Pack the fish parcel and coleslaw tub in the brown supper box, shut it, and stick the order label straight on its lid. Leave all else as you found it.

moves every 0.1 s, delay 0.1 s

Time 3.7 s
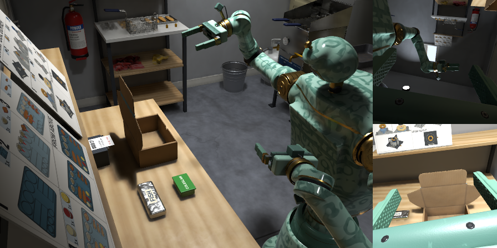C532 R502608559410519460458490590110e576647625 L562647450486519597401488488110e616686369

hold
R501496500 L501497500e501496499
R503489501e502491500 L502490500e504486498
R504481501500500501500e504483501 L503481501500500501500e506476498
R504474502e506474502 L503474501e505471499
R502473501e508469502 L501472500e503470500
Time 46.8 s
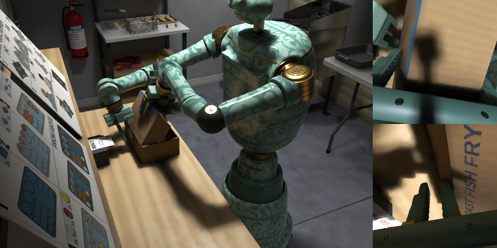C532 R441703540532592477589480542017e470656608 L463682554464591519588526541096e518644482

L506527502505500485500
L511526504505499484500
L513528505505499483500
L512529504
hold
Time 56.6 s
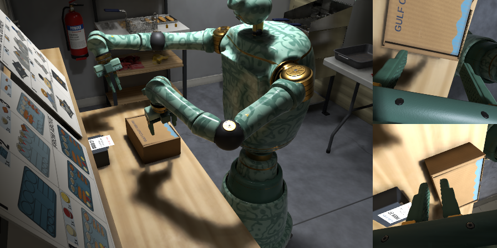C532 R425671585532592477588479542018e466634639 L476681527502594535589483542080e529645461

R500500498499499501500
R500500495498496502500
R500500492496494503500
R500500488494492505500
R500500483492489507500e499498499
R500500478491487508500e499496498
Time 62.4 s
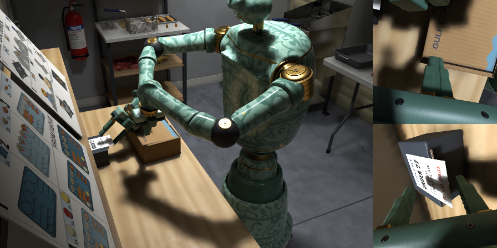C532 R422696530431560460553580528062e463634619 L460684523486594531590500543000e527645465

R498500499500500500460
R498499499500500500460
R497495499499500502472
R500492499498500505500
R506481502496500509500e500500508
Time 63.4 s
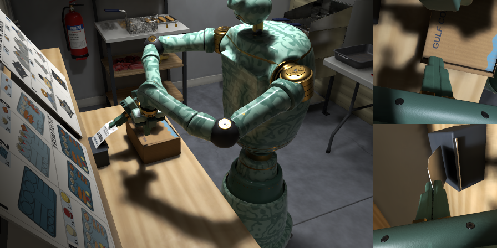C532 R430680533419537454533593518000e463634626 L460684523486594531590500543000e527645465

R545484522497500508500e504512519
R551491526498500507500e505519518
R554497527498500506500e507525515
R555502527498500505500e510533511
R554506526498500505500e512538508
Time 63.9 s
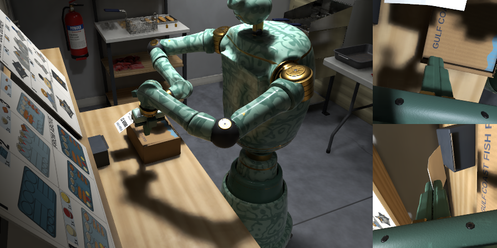C532 R456676547416526452522597513000e467645635 L460684523486594531590500543000e527645465

R546514522499500505500e514539504
R535521516e514535501
R522525510499501502500e511526499
R513525506
R507523504500500501500
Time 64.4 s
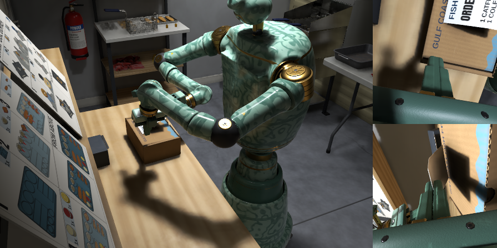C532 R471686555415520452518598510000e473660636 L460684523486594531590500543000e527645465

R506520503
R504512501
hold
hold
hold
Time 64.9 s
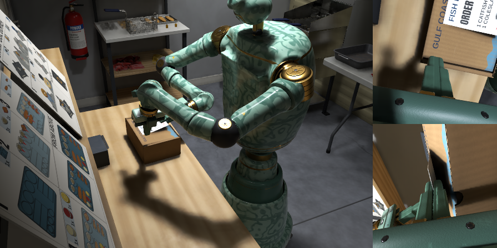C532 R473692555415520452517598510000e474663636 L460684523486594531590500543000e527645465

L497502513
L493504526
R500500501 L491506536
L490507538
L491507539
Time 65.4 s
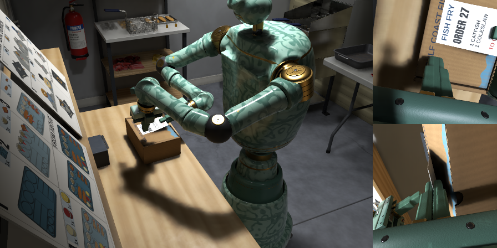C532 R473692555415520452518598511000e474663636 L457687536486594531590499543000e521646476

L491507538
L492509531
L494512523
L497512513
L499511505
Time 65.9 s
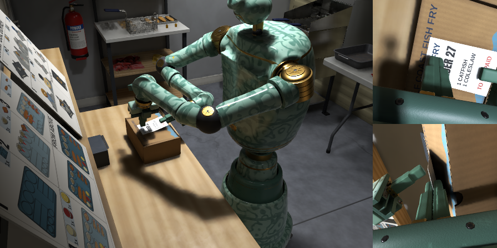C532 R473692555415521452518598511000e474663636 L453692551486594530590499543000e517648489

L500510500
L501509500
L501505500
hold
hold
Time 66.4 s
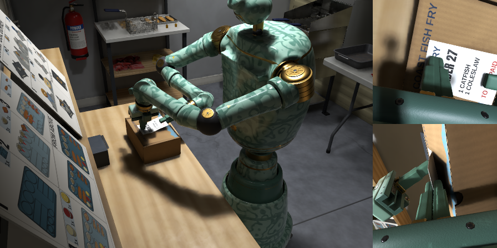C532 R473692555415520452518598510000e474663636 L453695551486594531590500543000e517650489

R500499500500500500515 L500502500
R500499502 L500503500
R497499511500501500500
R492498522500503500500e500490518
R485496533500504500500e499480528 L500503500500500500500
R477494538500504500500e500470536
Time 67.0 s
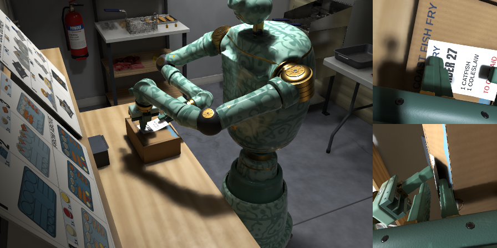C532 R470691561414521454518598510015e474658643 L453695551486594531590500543000e518650489

R469492543500503500500e507464548
R464491546500502500500e520464560 L500502500
R459490546e532467562 L502497501
R455488544500501500500e537469555 L506491503
R453488538e533472542 L517491507
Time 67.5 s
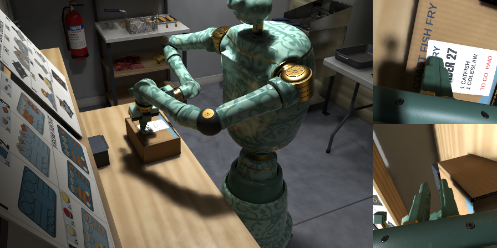C532 R451687584412521458518598509015e485640672 L454695551486594531591500542000e518650488

R454487532 L525496510
R462489524 L520506508
R473492517 L510512505
R486496509 L503510501
L502502500
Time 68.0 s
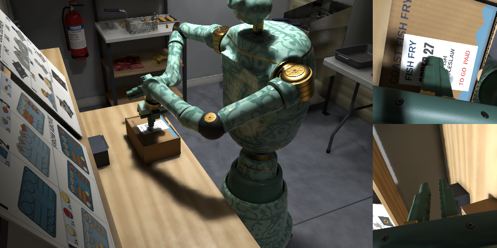C532 R432682596412520458518598509015e494633681 L461696555485594531590500543000e520653486

L503496501
L507490503
L517490508
L525497511
L520507509
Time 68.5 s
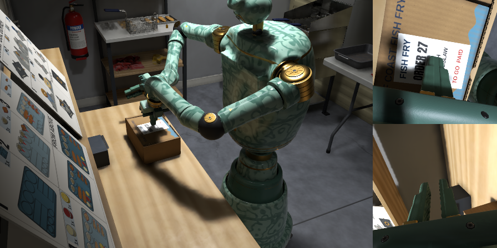C532 R431682597412520458518598509015e494633681 L466693557485594531590500543000e520653484

L509512504
L503510501
L501503500
L501495500
L501487500
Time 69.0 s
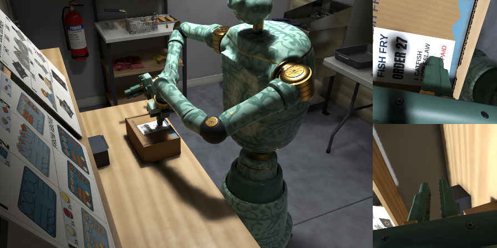C532 R432682597412520458518598509015e494633681 L470696559485594531590500543000e521655484

L500483500
L501485500
L501490500
hold
hold
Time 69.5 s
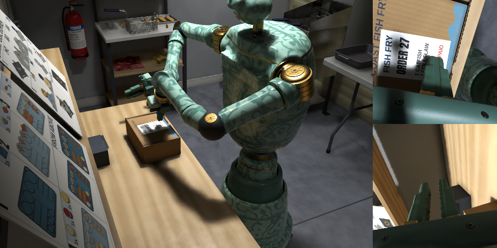C532 R432682597412520458518598509015e494633681 L470689559486594531590500543000e520651484

L500500500
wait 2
R499497504500500500540 L502488495500500500540
R497495507500500500540 L505477489500500501540
R497493509500500500540 L510472475502500501540
R497493509500500500532 L515475463503500501540
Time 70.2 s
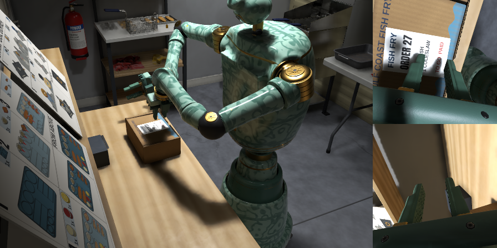C532 R431681599412521458518598509057e496632683 L471683556485594531591501542054e521648478

R497493508 L518479453504500502500
R497494508 L519483448505500502500
R498496505 L519486447505500502500
L519487447505501502500
L519486448505501502500e541504462
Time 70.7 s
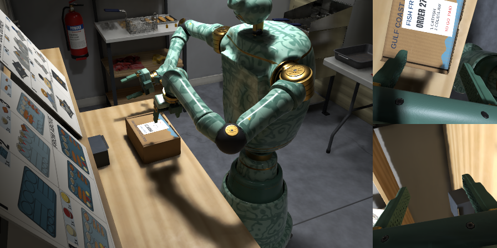C532 R429678602412521458518598509079e500631685 L481674530481590539590501543081e538648454

L518487451505500501500
L515490461504500501500
L510493474
L505497487
hold
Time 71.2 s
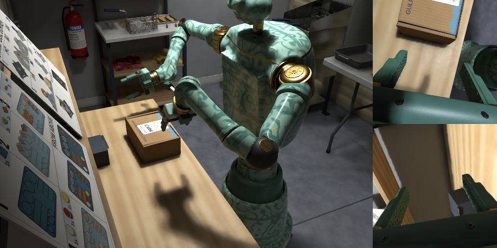C532 R429678602412521458518598509079e500631685 L488668510479587545591500542081e552648443

hold
hold
hold
hold
hold
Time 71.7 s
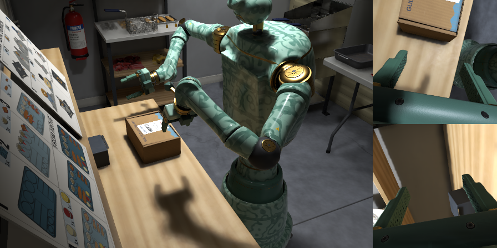C532 R429678602412521458518598509079e500631685 L488668510479587545591500542081e552648443

hold
hold
hold
hold
hold
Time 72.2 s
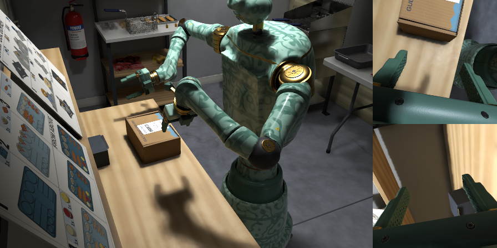C532 R429678602412521458518598509079e500631685 L488668510479587545591500542081e552648443

done
